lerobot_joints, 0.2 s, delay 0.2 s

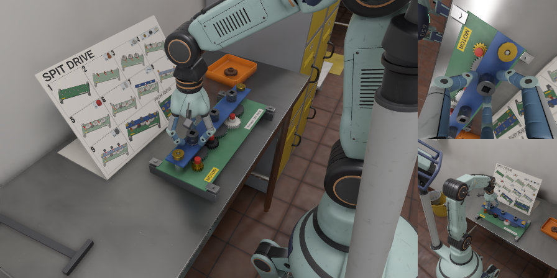R joints -6 -4 118 -2 56 7, 345 35 958, -1 0 -100, 100 -1 -1, 40, tips 0 -28 146, 24 13 146, -25 14 146. Torso joints 164. Base. Camera 9 547 1499, 36 -65 -67, -87 -50 1
{"j1.pos": -6.2, "j2.pos": -4.2, "j3.pos": 118.1, "j4.pos": -1.7, "j5.pos": 55.5, "j6.pos": 7.4, "grip.pos": 28, "thumb_x.pos": 0.0, "thumb_y.pos": -28.1, "thumb_z.pos": 146.5, "index_x.pos": 23.9, "index_y.pos": 13.0, "index_z.pos": 145.9, "middle_x.pos": -24.8, "middle_y.pos": 13.7, "middle_z.pos": 146.3, "t1.pos": 163.7, "forward.pos": 0.0, "left.pos": 0.0, "turn_left.pos": 0.0}

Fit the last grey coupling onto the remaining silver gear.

{"j1.pos": -5.8, "j2.pos": -4.9, "j3.pos": 117.5, "j4.pos": -1.6, "j5.pos": 56.8, "j6.pos": 7.0, "grip.pos": 29, "thumb_x.pos": 0.0, "thumb_y.pos": -28.6, "thumb_z.pos": 146.5, "index_x.pos": 25.5, "index_y.pos": 14.1, "index_z.pos": 146.0, "middle_x.pos": -25.2, "middle_y.pos": 13.7, "middle_z.pos": 146.8, "t1.pos": 163.7, "forward.pos": -0.1, "left.pos": 0.0, "turn_left.pos": 0.0}
